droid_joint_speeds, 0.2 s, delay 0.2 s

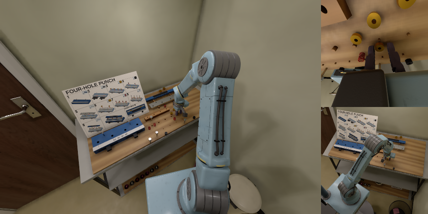R joints 18 35 14 113 -24 40 -24, 526 -58 34, 0 1 -100, 33 -94 -1, 27. Torso joints 471. Head -12 45. Camera 20 168 641, 69 -14 -71, -20 -98 0

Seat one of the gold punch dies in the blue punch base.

[0.00, 0.00, 0.00, 0.00, 0.00, 0.00, 0.00, 1.00, 0.000, 0.00, 0.00]
